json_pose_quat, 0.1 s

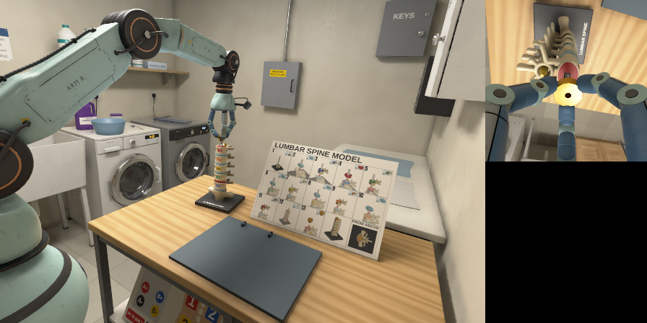R 621 -131 1121, 0 1 -100, -90 44 0, 24, tips 0 -18 146, 18 10 147, -17 11 146. Base. Camera -220 -548 1314, 89 35 -30, 38 -92 6
{"arm": {"position": [0.621, -0.131, 1.121], "rotation": [0.001, -0.529, 0.849, 0.002], "gripper": 0.024, "thumb": [0.000, -0.018, 0.146], "index": [0.018, 0.010, 0.147], "middle": [-0.017, 0.011, 0.146]}, "base": [0.000, 0.000, 0.000]}

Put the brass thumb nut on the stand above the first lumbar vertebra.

{"arm": {"position": [0.621, -0.131, 1.118], "gripper": 0.009, "thumb": [0.000, -0.010, 0.142], "index": [0.007, 0.003, 0.141], "middle": [-0.008, 0.006, 0.142]}}
